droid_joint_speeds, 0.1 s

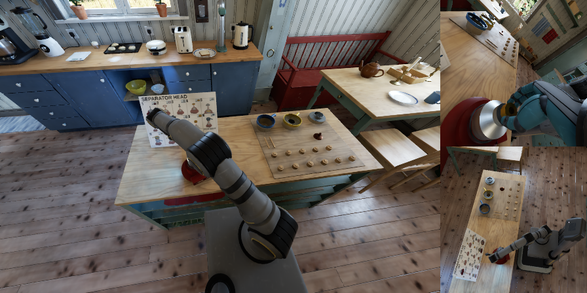R joints -44 47 -10 64 -12 100 148, 440 215 167, 0 0 -100, -37 -93 0, 22, tips 12 22 104, 20 56 105, 5 56 105. Torso joints 560. Base. Head -8 52. Camera 14 148 725, 61 -9 -79, -15 -99 0

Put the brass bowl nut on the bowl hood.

[0.01, 0.02, -0.02, -0.04, 0.06, 0.00, 0.09, 0.91, 0.000, 0.000, 0.000, 0.000, 0.000, 0.000, 0.000, 0.000, 0.000, 0.000, 0.000, 0.000, 0.00, 0.00, 0.00]
